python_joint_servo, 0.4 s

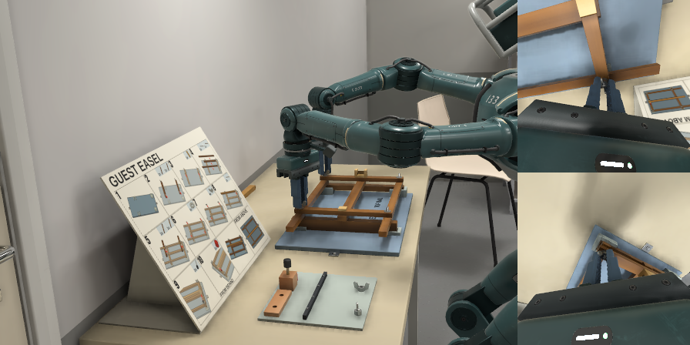R joints 106 11 -112 63 -68 82 96, 563 -67 862, 0 -1 -100, -76 -65 1, 12. L joints 92 36 -87 72 -89 95 -169, 565 231 861, 0 0 -100, 42 91 0, 12. Torso joints 256. Base. Camera 214 1632 1323, 30 -92 -26, -95 -29 -6
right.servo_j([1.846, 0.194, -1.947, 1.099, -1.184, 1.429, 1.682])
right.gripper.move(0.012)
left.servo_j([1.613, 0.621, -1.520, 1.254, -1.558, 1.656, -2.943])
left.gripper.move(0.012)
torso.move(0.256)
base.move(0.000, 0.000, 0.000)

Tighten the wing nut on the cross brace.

right.servo_j([1.844, 0.194, -1.944, 1.096, -1.180, 1.423, 1.699])
right.gripper.move(0.024)
left.servo_j([1.613, 0.625, -1.517, 1.258, -1.558, 1.650, -2.967])
left.gripper.move(0.024)
